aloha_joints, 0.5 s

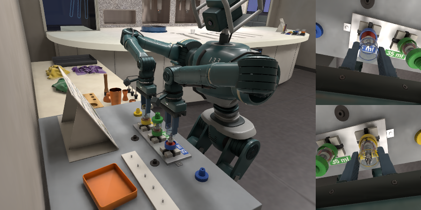R joints 109 38 -107 127 -81 77 -95, 336 -114 111, 0 -1 -100, 2 -100 1, 36. L joints 113 36 -109 126 -78 75 87, 334 106 121, 0 0 -100, 1 -100 0, 36. Torso joints 391. Base. Camera 741 735 548, -44 -80 -41, -88 47 3
[1.975, 0.620, -1.907, 2.205, -1.354, 1.312, 1.514, 0.33, 1.907, 0.657, -1.875, 2.213, -1.408, 1.346, -1.664, 0.33, 0.391, 0.000, 0.000, 0.000]

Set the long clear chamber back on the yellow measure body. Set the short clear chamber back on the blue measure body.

[1.888, 0.599, -1.971, 2.209, -1.482, 1.248, 1.555, 0.07, 1.907, 0.657, -1.876, 2.213, -1.408, 1.346, -1.664, 0.08, 0.391, 0.000, 0.000, 0.000]
